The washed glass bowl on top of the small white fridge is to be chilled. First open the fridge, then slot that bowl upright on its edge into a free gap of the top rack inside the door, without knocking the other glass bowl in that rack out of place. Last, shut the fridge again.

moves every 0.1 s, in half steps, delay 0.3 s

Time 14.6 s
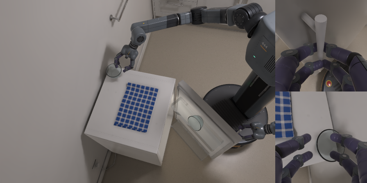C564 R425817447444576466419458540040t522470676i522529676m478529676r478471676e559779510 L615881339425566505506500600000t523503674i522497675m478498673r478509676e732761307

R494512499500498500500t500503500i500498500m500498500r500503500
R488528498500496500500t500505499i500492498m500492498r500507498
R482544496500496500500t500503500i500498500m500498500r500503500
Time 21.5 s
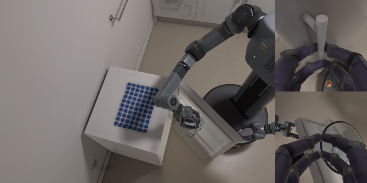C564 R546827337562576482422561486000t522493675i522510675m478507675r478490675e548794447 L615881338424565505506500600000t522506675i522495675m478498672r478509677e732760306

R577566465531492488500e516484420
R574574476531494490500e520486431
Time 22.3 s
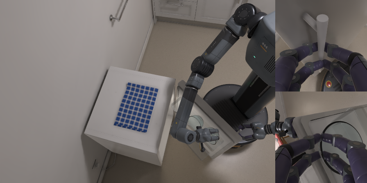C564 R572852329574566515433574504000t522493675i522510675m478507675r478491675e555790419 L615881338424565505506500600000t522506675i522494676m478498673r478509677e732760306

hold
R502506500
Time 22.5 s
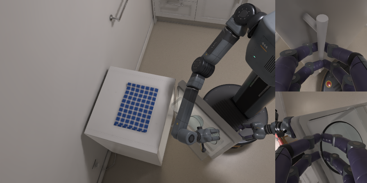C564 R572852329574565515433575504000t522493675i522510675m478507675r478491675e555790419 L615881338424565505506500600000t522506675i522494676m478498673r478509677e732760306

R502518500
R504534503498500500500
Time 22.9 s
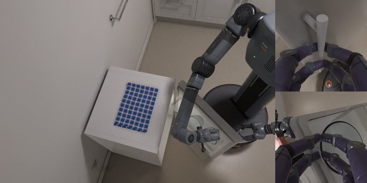C564 R572854330574565515433575504000t522493675i522510675m478507675r478491675e556790418 L615881338424565505506500600000t522506675i522494676m478498673r478509677e732760306

R505548505495500503500
R505542505495500505500
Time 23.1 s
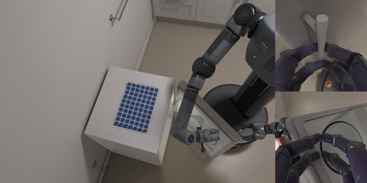C564 R573859330574566514433575503000t522493675i522510675m478507675r478491675e557791419 L615881338424565505506500600000t522506675i522494676m478498673r478509677e732760306

R505538505495500505500
R505530503495500505500
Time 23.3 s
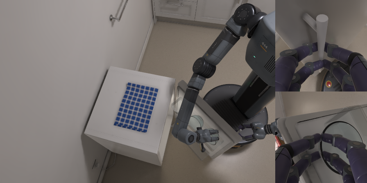C564 R573864331574566513433574502000t522493675i522510675m478507675r478491675e558792418 L615881338424565505506500600000t522506675i522494676m478498673r478509677e732760306

R505524503497500505500
R505518503497502504500
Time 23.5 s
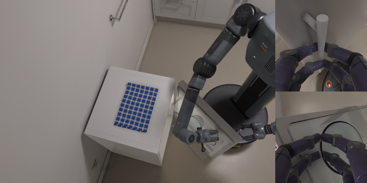C564 R574869331572568512432573500000t522493675i522510675m478507675r478491675e558793419 L615881338424565505506500600000t522506675i522494676m478498673r478509677e732760306

R504512503
R502506502500500502500
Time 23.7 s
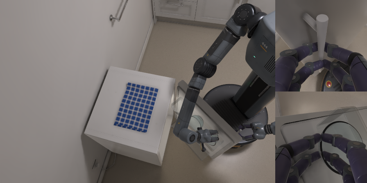C564 R574872331571569511430572499000t522493675i522510675m478507675r478491675e559793420 L615881338424565505506500600000t522506675i522494676m478498673r478509677e732760306

hold
hold
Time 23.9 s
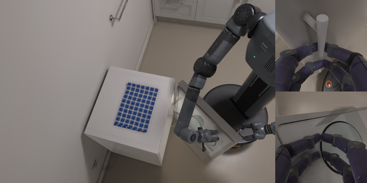C564 R575873332571570510430571499000t522493675i522510675m478507675r478491675e559794421 L615881338424565505506500600000t522506675i522494676m478498673r478509677e732760306

hold
Rt499513494i501479490m501482491r501519491
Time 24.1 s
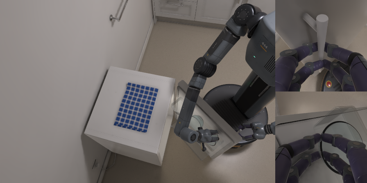C564 R575873332570570510429571499000t522493675i522510675m478507675r478490675e559794421 L615881338424565505506500600000t522506675i522494676m478498673r478509677e732760306

Rt500499500i500499500m500499500r500501500
Rt500498500i500501500m500501500r500499500
Rt500498500i500503500m500502500r500497500
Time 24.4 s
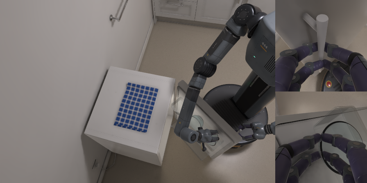C564 R575873332570570510429571499000t522492675i522510676m478507675r478490675e559794421 L615881338424565505506500600000t522506675i522494676m478498673r478509677e732760306

Rt500497499i500503499m500502499r500497499
Rt500492500i500508500m500508499r500492500
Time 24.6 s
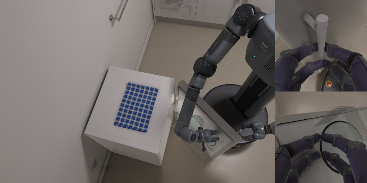C564 R575873332570570510429571499002t522490675i522512676m478510676r478489675e559794421 L615881338424565505506500600000t522506675i522494676m478498673r478509677e732760306

Rt500488500i500511500m500513499r500489500
Ri500508500m500512500r500492501
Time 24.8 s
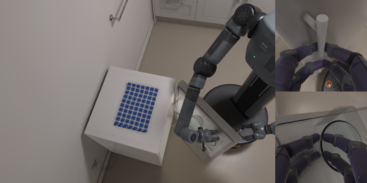C564 R575873332570570510429571499004t522489675i522513676m478511676r478488675e559794421 L615881338424565505506500600000t522506675i522494676m478498673r478509677e732760306

Rm500507501
Rm500502501
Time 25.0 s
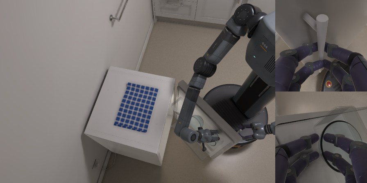C564 R575873332570570510429571499016t522483675i522518676m478516675r478482675e559794421 L615881338424565505506500600000t522506675i522494676m478498673r478509677e732760306

R496496497r500499500
R491490492500502500500
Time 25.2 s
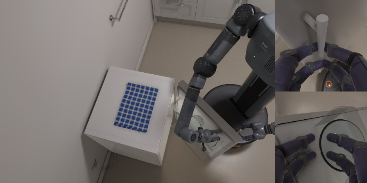C564 R575873332570570510429571499025t522478675i522522675m478523675r478478676e559794421 L615881338424565505506500600000t522506675i522494676m478498673r478509677e732760306

R483482482500504502500
R474474476500506502500
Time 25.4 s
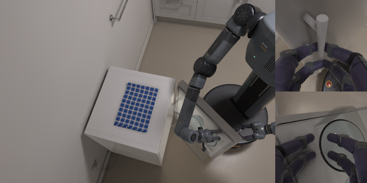C564 R575873332570570510429571499026t522477675i522522675m478523676r478478676e559794421 L615881338424565505506500600000t522506675i522494676m478498673r478509677e732760306

R471462474498506502500
R474454476500504502500
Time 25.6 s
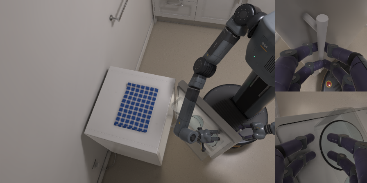C564 R573871330570571509429570500026t522477675i522522675m478523676r478478676e558793420 L615881338424565505506500600000t522506675i522494676m478498673r478509677e732760306

R479444481500504502500
R486430489
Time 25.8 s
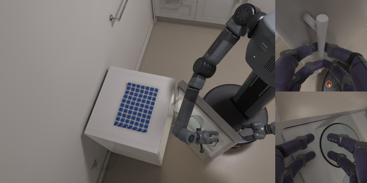C564 R570867327570571507429570501026t522477675i522522675m478523676r478478676e557791419 L615881338424565505506500600000t522506675i522494676m478498673r478509677e732760306

R488418498500502500500e484496519
R493410503500502498500t500500501e485498522
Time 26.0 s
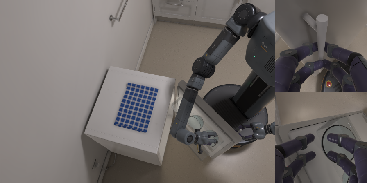C564 R567860324569572506428569502026t522477675i522522675m478523676r478477676e555789418 L615881338424565505506500600000t522506675i522494676m478498673r478509677e732760306

R498406510500504498500e485500525
R500404512e480496527
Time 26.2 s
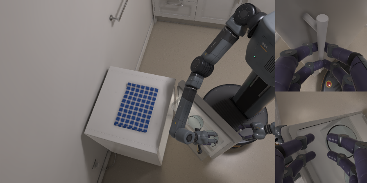C564 R566852324569572505428569502026t522477675i522522675m478523676r478477676e553789420 L615881338424565505506500600000t522506675i522494676m478498673r478509677e731760306

R501406516500502498500e470484529
R503406517499502496500e459472530
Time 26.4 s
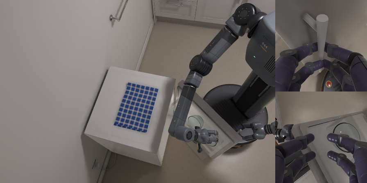C564 R566840325569572504428569504026t522477676i522522675m478523676r478477676e551789423 L615881338424565505506500600000t522506675i522494676m478498673r478509677e731760306

R503416517499504496500e459468530
R503436515501504496500e465470523
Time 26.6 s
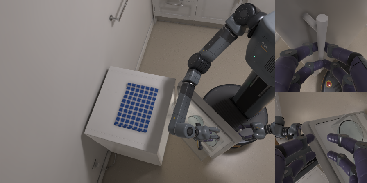C564 R566829327570572503428569504026t522477676i522522675m478523676r478477676e548787427 L615881338424565505506500600000t522506675i522494676m478498673r478509677e731760306

R502460509e477478512
Re491490502
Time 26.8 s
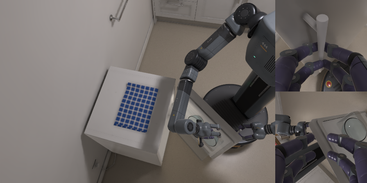C564 R566822328570571501429570505026t522477676i522522675m478523676r478477676e544784431 L615881338424565505506500600000t522506675i522494676m478498673r478509677e731760306

R500498500
hold
